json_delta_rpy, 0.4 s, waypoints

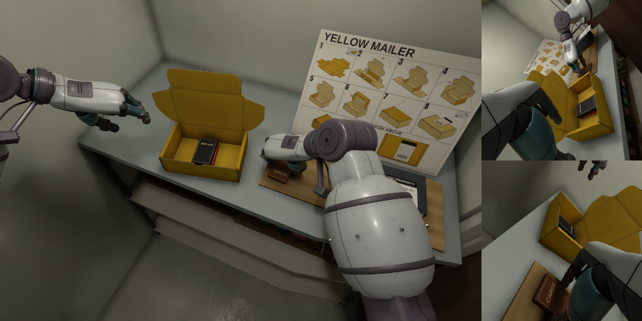R 751 -226 890, 29 -9 -95, 35 94 2, 32, tips 20 19 153, 22 89 154, 9 54 82. L 723 158 1031, 38 -4 -93, -30 94 -16, 38, tips 21 -18 153, 21 -98 155, 8 -54 93. Base. Camera 337 -177 1463, 58 9 -81, 14 -99 -1

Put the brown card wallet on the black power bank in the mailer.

{"right": {"position": {"x": -3.0, "y": 10.7, "z": 79.5}, "rotation": {"roll": 0.4, "pitch": -0.4, "yaw": 0.8}, "grip": 0.15, "thumb": {"thumb_x": 2.2, "thumb_y": 18.3, "thumb_z": -2.6}, "index": {"index_x": 1.4, "index_y": -13.9, "index_z": -2.8}, "middle": {"middle_x": 0.0, "middle_y": 2.1, "middle_z": -4.0}}, "left": {"position": {"x": 0.8, "y": 0.1, "z": -0.2}, "thumb": {"thumb_x": 0.1, "thumb_y": 0.3, "thumb_z": 0.0}, "index": {"index_x": 0.0, "index_y": -0.2, "index_z": 0.0}, "middle": {"middle_x": 0.0, "middle_y": 0.0, "middle_z": -0.1}}, "base": {"forward": -0.1, "left": 0.1, "turn_left": 0.0}}
